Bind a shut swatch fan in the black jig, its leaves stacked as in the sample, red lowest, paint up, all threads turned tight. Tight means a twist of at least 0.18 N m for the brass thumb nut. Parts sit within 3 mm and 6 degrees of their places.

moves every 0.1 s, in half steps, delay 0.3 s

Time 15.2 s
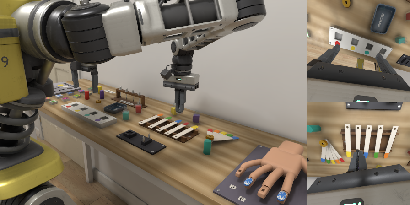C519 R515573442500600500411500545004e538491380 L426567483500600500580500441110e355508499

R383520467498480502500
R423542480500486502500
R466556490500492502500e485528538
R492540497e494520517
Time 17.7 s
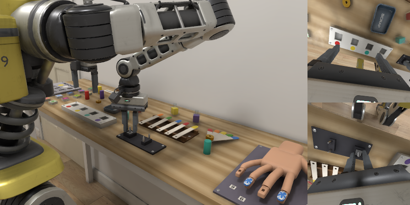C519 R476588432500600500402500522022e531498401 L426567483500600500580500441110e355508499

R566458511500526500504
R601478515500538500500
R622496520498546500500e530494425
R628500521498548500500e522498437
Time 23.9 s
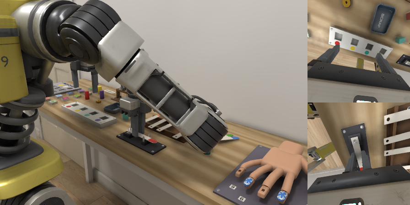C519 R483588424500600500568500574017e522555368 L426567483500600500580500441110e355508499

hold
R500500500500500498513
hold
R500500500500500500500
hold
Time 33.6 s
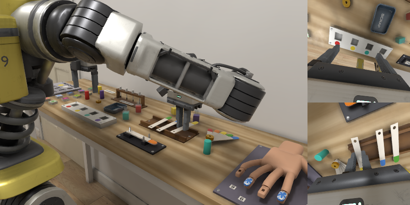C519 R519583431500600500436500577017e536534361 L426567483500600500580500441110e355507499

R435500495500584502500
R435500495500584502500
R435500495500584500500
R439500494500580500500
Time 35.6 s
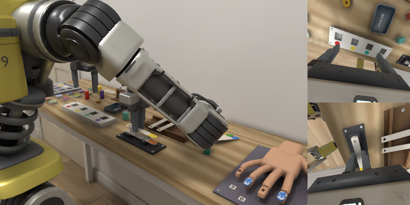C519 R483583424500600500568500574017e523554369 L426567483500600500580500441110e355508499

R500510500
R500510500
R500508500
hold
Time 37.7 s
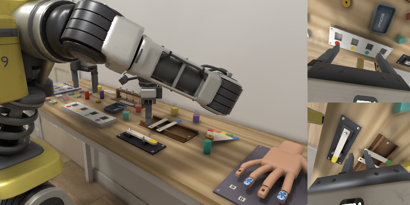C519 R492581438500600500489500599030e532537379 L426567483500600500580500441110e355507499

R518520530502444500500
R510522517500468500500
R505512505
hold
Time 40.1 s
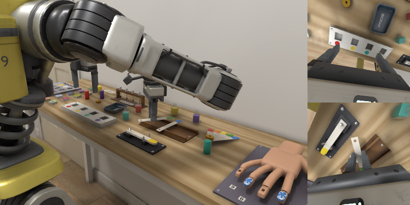C519 R494581441500600501485499599017e532536381 L426567483500600500580500441110e355508499

R479502462500578500500e495516478
R482500470500562500500e488526483
R487500482500540500500e474544487
R495500493500518500500e479534493
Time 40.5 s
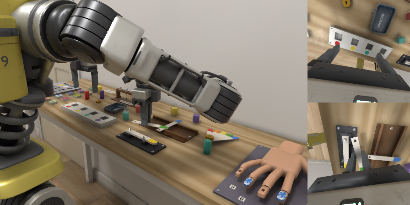C519 R489582432500600500548500588017e531541375 L426567483500600500580500441110e355507499

R500500498
hold
hold
R490500489500498500500e493510495
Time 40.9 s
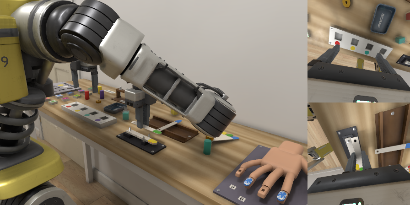C519 R487581428500600500568500573017e527548372 L426567483500600500580500441110e355508499

R483502478e484522488
R483504478500498500500e482522488
R488506485e487518492
R493506493e491510495
R498508498
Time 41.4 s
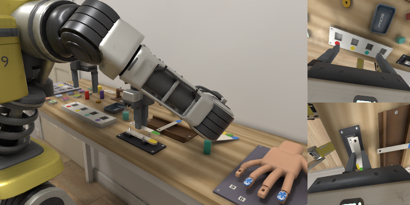C519 R485582426500600500568500574017e526550371 L426567483500600500580500441110e355508499

R500510500
R502512500
R500514500
R500516500
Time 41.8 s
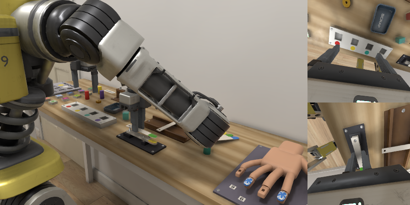C519 R483583424500600500567500574017e524553369 L426567483500600500580500441110e355507499

R500510500
hold
hold
R500500500500500500513 L505502540500504500460
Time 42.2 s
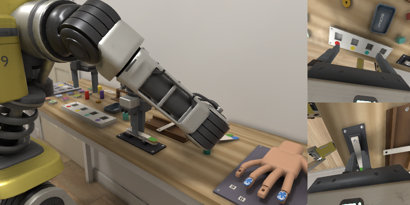C519 R483586424500600500567500574017e523553368 L426567483500600500580500441110e355507499

R502496502500496500500 L509504584500508500460
R509480509500482500500 L511504612500508500460
R519466518500466500500e527464523 L514508619502510500468
R532474526500444500500e537448521 L513530609502510500500
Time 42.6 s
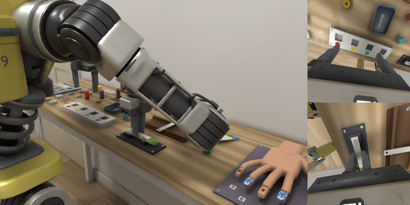C519 R483587424500600500567500574029e523553368 L426567487500600500580500440105e355507499

R543490535500424500500e538440515 L510554589500508500500
R547498538498416500500e532444512 L507566552
R548500540500416500500e522456511 L502564518
R547500538500416500500 L500542502
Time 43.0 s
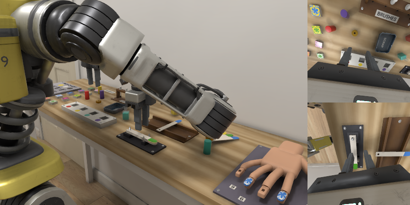C519 R487582427500600500546500589030e528547371 L429570511500600500575500434042e358509500

R547500538500414500500 L500514500502500500500
R545500538500416500500
R543502537500420500500 L500500498
R534514528500438500500
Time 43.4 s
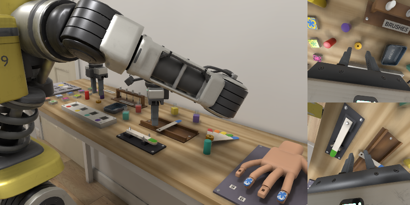C519 R498581436500600500485500599030e533537374 L430582517500600500574500433042e361513500

R520524517500460500500
R509518509502480500500
hold
hold
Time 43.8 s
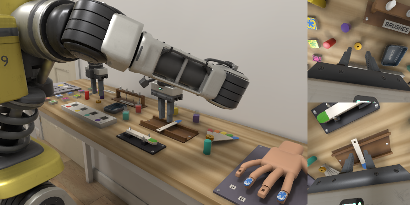C519 R507583443500600499434500575030e534533377 L430582517500600500574500433042e361513500

hold
L499522504
R500504500 L497542508
R502516498 L499546506
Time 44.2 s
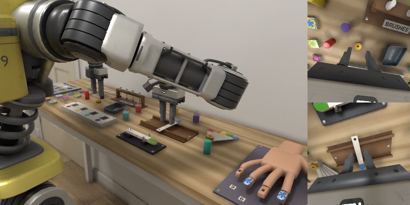C519 R508585444500600500428500569030e534534377 L430582517500600500574500433042e361513500

R502528498 L500536502
R500520498500502500500 L500522500
hold
R500500500500500500500 L500500500
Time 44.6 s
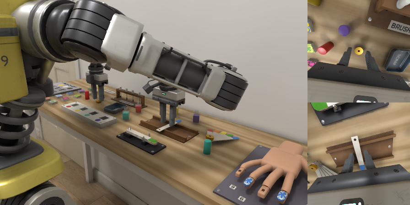C519 R508587444500600500428500569030e534534377 L429590518500600500574500433042e362516500

hold
R500500500500500500484 L500500500500500500460
L500500500500500500460
L500500500500500500472
hold
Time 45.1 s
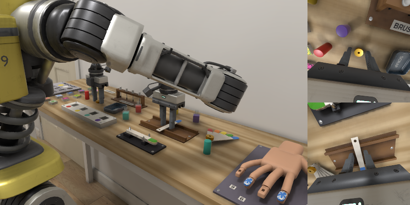C519 R508589444500600500428500570030e534535376 L429592518500600500574500433042e363517500

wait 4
R494472497500512500500 L500460500
R487448490500528500500 L500418498500498500500
R475458481500552500500e505492495 L499392492500490500500
R464486473500574500500 L498392482500478500500
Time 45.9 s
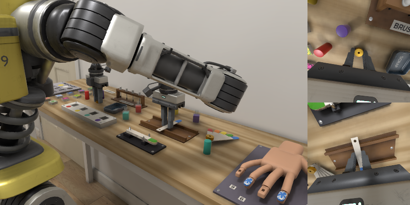C519 R508589444500600500428500570017e533535376 L429592518500600500574500433025e363517500

R462500469498582500500 L497426462500452500500
R460502469500584500500 L494470442498426500500e483486496
R458500471500586500500 L493494434498412500500e483490496
R460500471500586500500 L493498432498410500500e485498496
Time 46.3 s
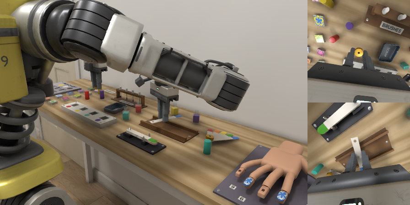C519 R503581440500600500458500591017e534535376 L429571517500600501579500439025e359509500

R462500471500584502500 L493498432500412500500e492504497
R462500471500580502500 L493498432500412500500e496500499
R469502476498566500500 L493498432498410500500
R478500483498550500500e481526496 L493498436498414500500
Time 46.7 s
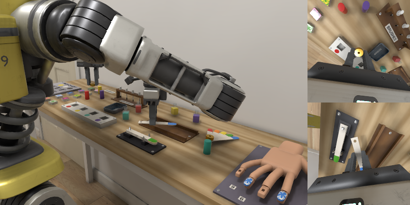C519 R494581434500600500521500598017e532540374 L428567503500600500600500495025e356508499

R489500491500528500500e483520494 L495500446500428500500
L497500460500446500500
L499500480500470500500
hold
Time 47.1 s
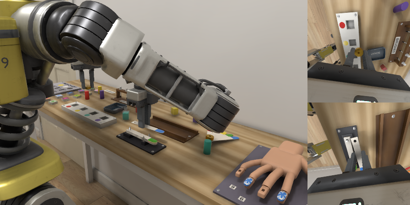C519 R487581429500600500565500576017e528546373 L426567489500600500582500557025e355508499

hold
hold
R488500489e483524494
R479502479500502500500e470542488
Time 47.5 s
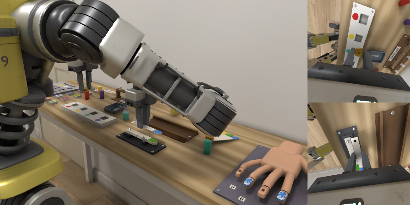C519 R487582428500600500568500573017e527547372 L426567483500600501565500576025e356508499

R481504478e472536488
R488504485e483522490
R493506493
R498508498 L500500498
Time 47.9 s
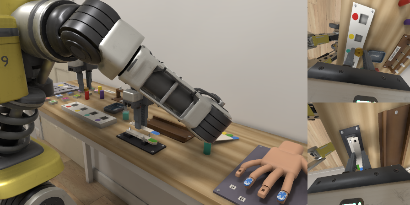C519 R484582426500600500568500573017e524552371 L426567483500600500565500576025e356508499

R500510500
R500512500
R500512500
R500512500
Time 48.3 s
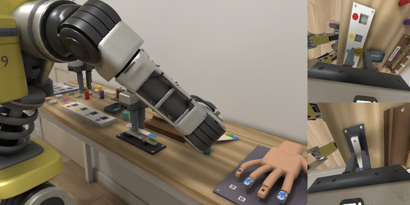C519 R483583424500600500569500573017e522555369 L426567483500600501565500576025e356508499

R500508500
hold
hold
R500500500500500500513 L515502480500474500500
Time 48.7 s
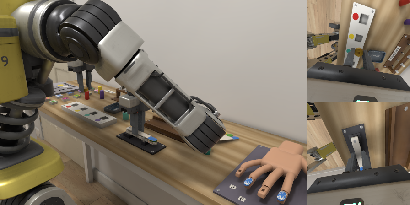C519 R483586424500600500569500573017e521555368 L426567483500600501565500576025e356508499

R500496500500496500500 L533504459500446500500
R503476504500480500500e514482514 L547506445500428500500
R507452507500462500500e536454527 L552508439500420498500
R515442508500440500500e555420531 L552508437500416498500
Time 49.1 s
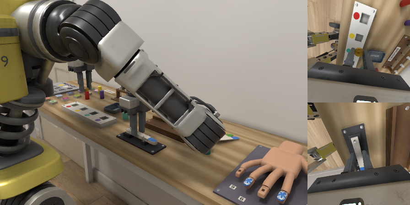C519 R483586424500600500569500573030e521555368 L427567481500600500559500581025e357508500

R527444504500428500500e563398518 L552506435500414498500
R555456487500432500500e558402468 L554506434500412500500
R584470465500442502500e543420416 L554508434500412500500
R601482452500454502500 L554508434500414498500
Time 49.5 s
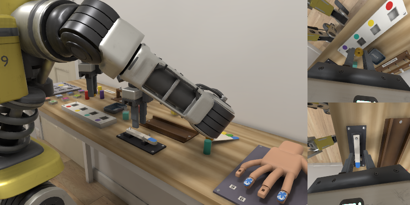C519 R484579425500600500552500585030e528546373 L436568470500600501514500599025e374511502

R604488450500462500500 L554508434500414498500
R604490448498464500500 L552508437500414500500
R606490447498464500500 L552508435498414500500
R606490449500464498500 L554506434500414498500
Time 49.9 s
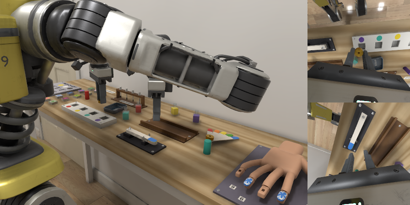C519 R501570419500600501503499600030e538528358 L449570454500600501444500583025e394516500

R601490452500466498500 L554508436500414500500
R581492459500472500500 L554520436500414500500
R559494470500480500500 L550530439500416498500
R532496486500488498500 L542536452500432498500
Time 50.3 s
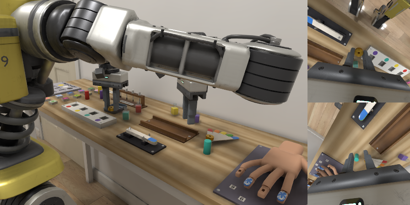C519 R524568408500600500477500597030e536516337 L461572440500600500405500533025e412521492

L532536465500450498500
R500500500 L518524481500472500500
hold
hold
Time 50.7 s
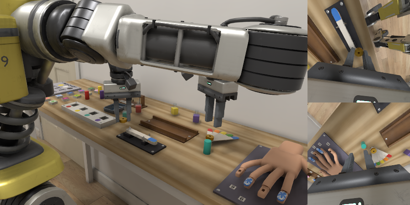C519 R537566401500600500462500592030e534510329 L471578427500600500403500474025e425528481

hold
hold
L505500520
L509502535
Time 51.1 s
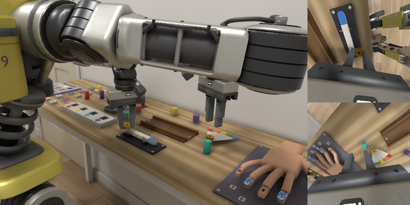C519 R537566401500600500461500592030e534510329 L474581424500600500407500462025e427530479

L508502533
L505502522
L502504512
L501506504
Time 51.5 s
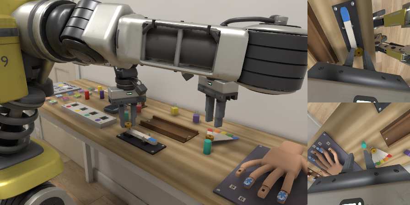C519 R537566401500600500461500592030e534510329 L475581428500600500407500463025e425529480

L500506500
L500506498
L500506500
L500508500
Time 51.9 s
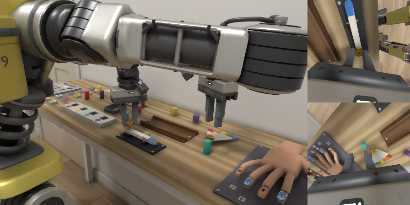C519 R537566401500600500461500592030e534510329 L475582431500600500407500463025e424529481

L500508500
L500506500
hold
hold
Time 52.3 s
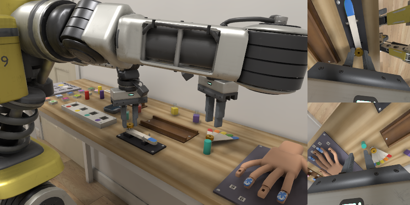C519 R537566401500600500461500592030e534510329 L475583431500600500407500463025e424530481

L500504500500548500500
L500504500500596500500
L500504500500616500500
L500504500500618500500
L500504500500618500500
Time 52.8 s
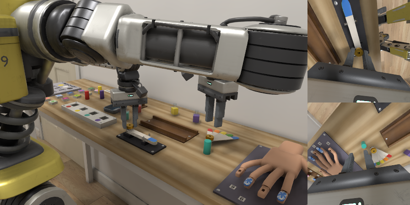C519 R537566401500600500461500592030e534510329 L475584431500600500403500476025e424529481

L500504500500618500500
L498504500500618500500
L498504500500618500500
L498504500502620500500
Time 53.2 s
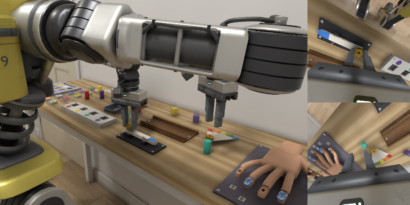C519 R537567401500600500461500592030e534510329 L476584431500600500419500558025e425524482

L498504500502620500500
L498504500500618502500
L498504500500618502500
L498504500502618500500
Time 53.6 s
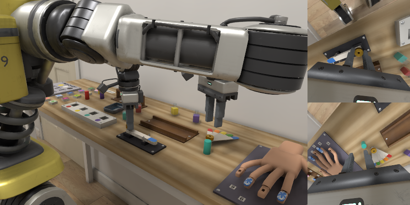C519 R537567401500600500461500592030e534510329 L476584431500600500482500598025e426520483

L498504500502618500500
L498504502500618502500
L498504502500618502500
L498504502500618500500
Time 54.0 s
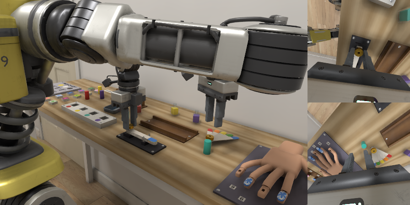C519 R537566401500600500461500592030e534510329 L476584431501600500572500569025e427516483

L498504502502618500500
L498504502502618500500
L500504502502618500500
L500504502500618500500
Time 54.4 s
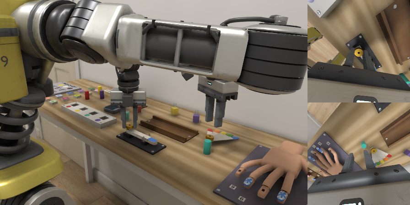C519 R537566401500600500461500592030e534510329 L475584431500600500599500489025e428513483

L500504502500618500500
L500504502500618500500
L500504502502620500500
L500504502502620500500
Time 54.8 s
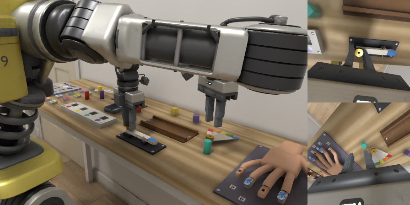C519 R537566401500600500461500592030e534510329 L475584431500600500555500417025e428510483

L500504502502610500500
L500504500500568500500
L500504500500526500500
hold
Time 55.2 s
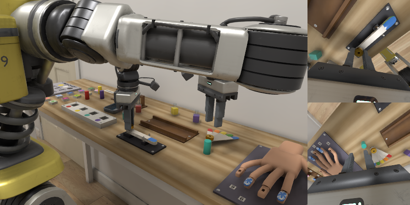C519 R537566401500600500461500592030e534510329 L475584431500600500470500405025e429508482

hold
L500504500500452500510
L500502500500402500509
L500502500500384500500
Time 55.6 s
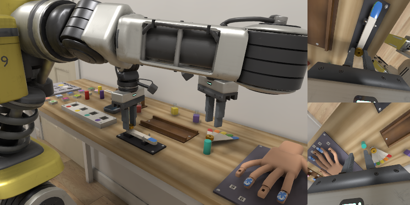C519 R537566401500600500461500592030e534510329 L475584431500600500443500418025e429508482

L500500500500384500500
L500500500500382500500
L500500500500382500500
L500500500500382500500
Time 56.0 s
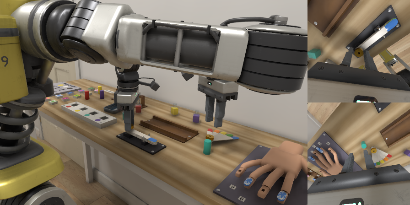C519 R537567401500600500461500592030e534510329 L475584431500600500497500400034e429509482

L500498500500382500500
L500498500500382500500
L500500500500384500500
L500500500500384500500
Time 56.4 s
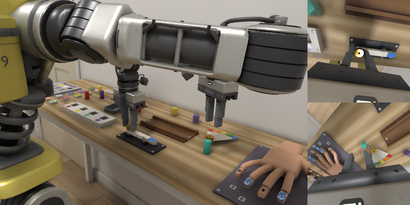C519 R537566401500600500461500592030e534510329 L475584431500600500575500434034e428511483

L500500500500382500500
L500500500500382500500
L500500500500382500500
L502500500500382498500
